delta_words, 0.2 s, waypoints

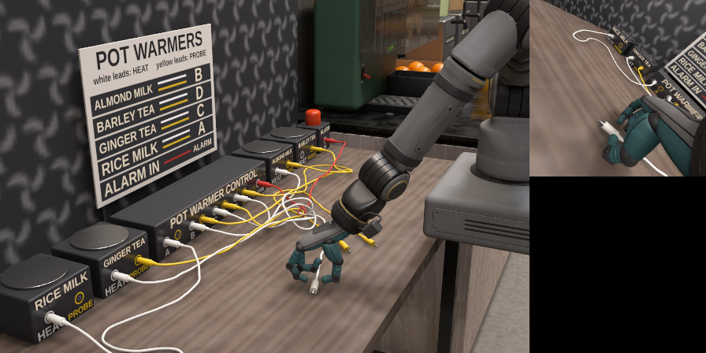R 71 528 956, -2 99 -10, -97 0 24, 12, tips 14 22 90, 14 57 91, 6 36 62. Base. Camera 1358, -1 33 94, 100 2 0

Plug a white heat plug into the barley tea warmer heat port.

R down 10 tipaway 0 open 1t500500500i500500500m500501499 B500500500
